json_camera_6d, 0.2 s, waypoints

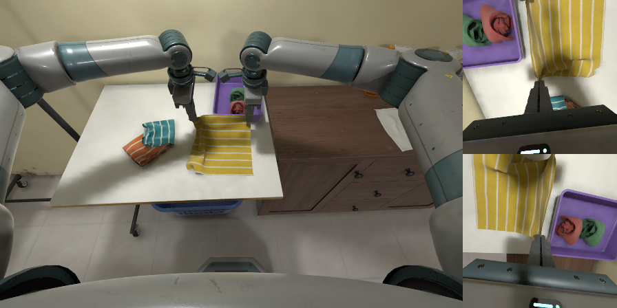R 62 -133 732, 0 46 89, 0 -89 46, 2. L -138 -134 728, 0 47 88, -1 88 -47, 2. Base. Head 0 56. Camera 1445, 0 -56 -83
{"right": {"position": [0.062, -0.133, 0.732], "rotation": [-1.000, -0.004, 0.002, 0.004, -0.887, 0.462], "gripper": 0.002}, "left": {"position": [-0.138, -0.134, 0.728], "rotation": [1.000, 0.005, -0.004, -0.006, 0.884, -0.468], "gripper": 0.002}, "base": [0.000, 0.000, 0.000], "head": [0.000, 0.977]}

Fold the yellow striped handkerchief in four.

{"right": {"position": [0.063, -0.106, 0.692], "rotation": [-1.000, -0.004, 0.002, 0.004, -0.886, 0.464], "gripper": 0.000}, "left": {"position": [-0.140, -0.110, 0.688], "rotation": [1.000, 0.005, -0.004, -0.006, 0.883, -0.469], "gripper": 0.003}, "base": [0.000, 0.000, 0.000], "head": [0.003, 0.975]}
